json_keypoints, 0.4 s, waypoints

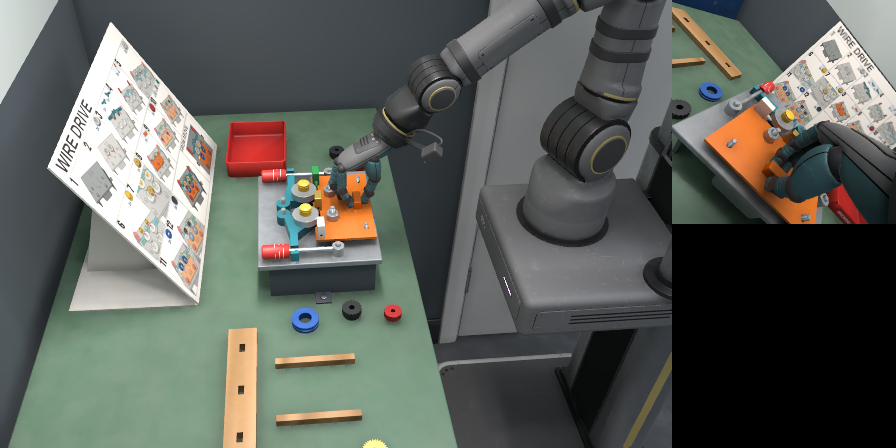R 409 14 922, 0 0 -100, 100 0 0, 10, tips 13 27 105, 20 49 106, 5 51 105. Base. Camera 507 832 1583, -6 -75 -66, -100 8 0
{"arm": {"points": [408.7, 14.2, 1041.8, 393.7, 13.8, 921.8, 424.1, 13.9, 921.8], "thumb": [12.7, 27.2, 104.9], "index": [20.3, 49.2, 105.9], "middle": [5.4, 51.2, 105.4]}, "base": [0.0, 0.0, 0.000]}

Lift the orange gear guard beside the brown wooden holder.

{"arm": {"points": [400.9, 14.7, 1054.1, 398.3, 14.2, 933.7, 418.3, 14.2, 934.9], "thumb": [13.7, 40.1, 100.0], "index": [19.3, 44.1, 102.9], "middle": [5.3, 44.6, 102.8]}}
